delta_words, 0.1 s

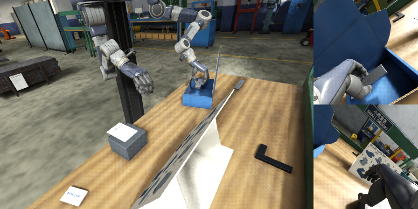R -77 318 632, 21 97 -16, 77 -26 -58, 45, tips 15 17 124, 21 77 125, 4 77 125, -12 77 121, -28 80 109. L 227 421 897, 0 100 0, -92 0 39, 26, tips 14 -26 124, 20 -67 125, 4 -67 125, -13 -66 121, -27 -62 109. Base. Camera 521, -4 53 85, 100 8 0

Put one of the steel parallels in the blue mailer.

R right 0 tipaway 0t500500500i500500500m500500500r500500500 L left 1 down 39 near 10 ccw 1 close 15t502465485i500522492m500511496r500503499l500500500 B500500500
